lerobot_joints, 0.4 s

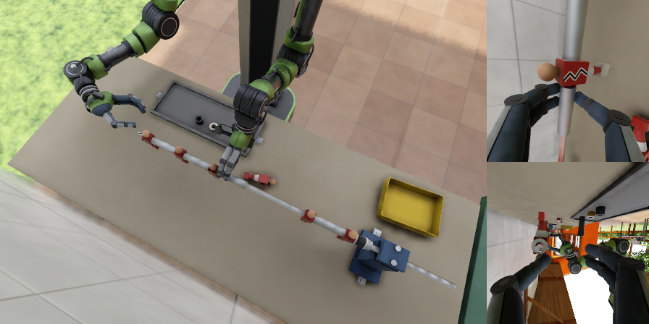R joints 19 22 74 -95 80 -10, 603 -158 136, -17 96 -24, -96 -21 -17, 51, tips 0 -35 145, 12 34 146, -12 34 146. L joints -3 8 114 -1 -100 2, 645 200 131, 88 0 -47, -47 0 -88, 17, tips 0 16 144, 12 -18 146, -12 -18 146. Torso joints 574. Base. Camera 838 361 889, -31 -16 -94, -45 89 -1
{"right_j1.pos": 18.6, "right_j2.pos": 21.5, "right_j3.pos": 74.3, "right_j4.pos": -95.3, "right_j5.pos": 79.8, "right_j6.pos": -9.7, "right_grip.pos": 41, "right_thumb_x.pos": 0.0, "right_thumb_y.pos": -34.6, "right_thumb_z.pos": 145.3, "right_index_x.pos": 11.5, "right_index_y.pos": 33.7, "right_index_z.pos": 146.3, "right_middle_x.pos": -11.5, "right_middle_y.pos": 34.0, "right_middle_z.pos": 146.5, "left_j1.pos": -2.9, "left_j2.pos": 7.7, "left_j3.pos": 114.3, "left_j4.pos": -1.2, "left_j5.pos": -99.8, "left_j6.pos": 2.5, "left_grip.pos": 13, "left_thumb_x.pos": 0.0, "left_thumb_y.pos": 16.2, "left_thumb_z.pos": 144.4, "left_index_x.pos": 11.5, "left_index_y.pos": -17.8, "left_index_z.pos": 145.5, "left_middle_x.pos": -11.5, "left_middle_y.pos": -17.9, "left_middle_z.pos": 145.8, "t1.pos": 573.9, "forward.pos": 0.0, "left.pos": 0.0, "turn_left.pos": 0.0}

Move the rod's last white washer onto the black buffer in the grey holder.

{"right_j1.pos": 14.9, "right_j2.pos": 21.6, "right_j3.pos": 66.0, "right_j4.pos": -88.6, "right_j5.pos": 64.9, "right_j6.pos": -2.7, "right_grip.pos": 41, "right_thumb_x.pos": 0.0, "right_thumb_y.pos": -34.8, "right_thumb_z.pos": 145.3, "right_index_x.pos": 11.5, "right_index_y.pos": 33.8, "right_index_z.pos": 146.2, "right_middle_x.pos": -11.5, "right_middle_y.pos": 34.6, "right_middle_z.pos": 146.1, "left_j1.pos": -3.0, "left_j2.pos": 7.7, "left_j3.pos": 114.4, "left_j4.pos": -1.3, "left_j5.pos": -99.8, "left_j6.pos": 2.5, "left_grip.pos": 2, "left_thumb_x.pos": 0.0, "left_thumb_y.pos": 3.2, "left_thumb_z.pos": 139.4, "left_index_x.pos": 11.5, "left_index_y.pos": -6.8, "left_index_z.pos": 141.5, "left_middle_x.pos": -11.5, "left_middle_y.pos": -6.8, "left_middle_z.pos": 141.8, "t1.pos": 573.9, "forward.pos": 0.0, "left.pos": 0.0, "turn_left.pos": 0.0}
